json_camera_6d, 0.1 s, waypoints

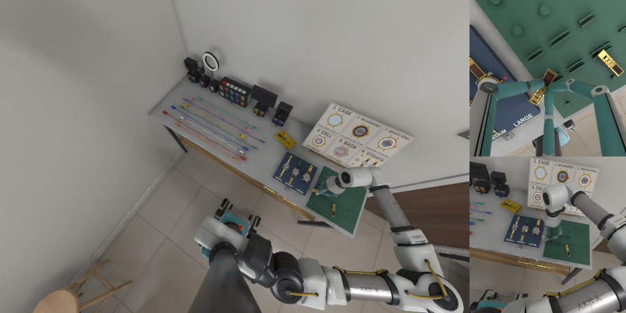R 482 198 883, 3 41 91, -10 91 -40, 7, tips 0 -13 199, 5 6 198, -6 6 198. Base. Camera 949, -1 -36 -93
{"arm": {"position": [0.482, 0.198, 0.883], "rotation": [0.995, 0.076, -0.066, -0.096, 0.911, -0.402], "gripper": 0.007, "thumb": [0.000, -0.013, 0.199], "index": [0.005, 0.006, 0.198], "middle": [-0.006, 0.006, 0.198]}, "base": [0.000, 0.000, 0.000]}

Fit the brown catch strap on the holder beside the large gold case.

{"arm": {"position": [0.419, 0.163, 0.898], "rotation": [0.806, -0.544, 0.232, 0.590, 0.708, -0.388], "gripper": 0.000, "thumb": [0.000, -0.004, 0.196], "index": [-0.001, -0.001, 0.194], "middle": [-0.001, 0.000, 0.195]}, "base": [0.000, 0.000, 0.000]}
